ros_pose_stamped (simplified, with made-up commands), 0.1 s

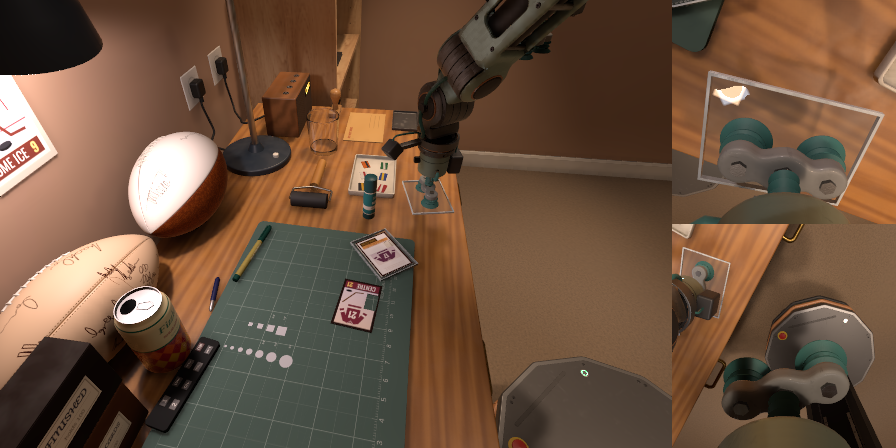R 501 59 298, 0 0 -100, 0 -100 0, 40. L 544 194 51, 0 0 -100, 84 -55 1, 0. Camera 194 663 490, 60 -43 -67, -59 -80 -1
right_pose: {position: {x: 0.5011, y: 0.0591, z: 0.2981}, orientation: {x: -1.000, y: 0.000, z: 0.000, w: 0.001}}
right_gripper: {position: 0.0400}
left_pose: {position: {x: 0.5437, y: 0.1936, z: 0.0509}, orientation: {x: 0.880, y: 0.475, z: 0.001, w: 0.002}}
left_gripper: {position: 0.0000}

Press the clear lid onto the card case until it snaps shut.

right_pose: {position: {x: 0.5013, y: 0.0594, z: 0.2980}, orientation: {x: -1.000, y: 0.000, z: 0.000, w: 0.000}}
left_pose: {position: {x: 0.5172, y: 0.2306, z: 0.0559}, orientation: {x: 0.852, y: 0.524, z: -0.001, w: -0.002}}
